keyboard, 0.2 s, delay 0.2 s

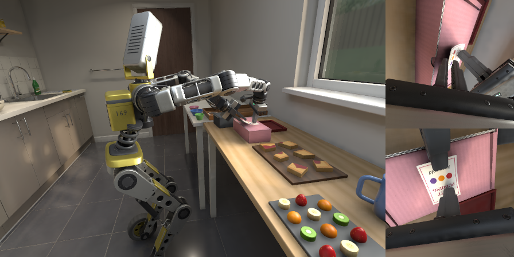R 331 322 1024, -4 95 31, -14 -31 94, 0. L 263 311 1010, 76 64 11, 63 -77 9, 8. Base. Camera 405, -2 33 95, 100 5 0

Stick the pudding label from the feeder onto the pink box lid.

R> r6 L> a30 r14 w19 z40
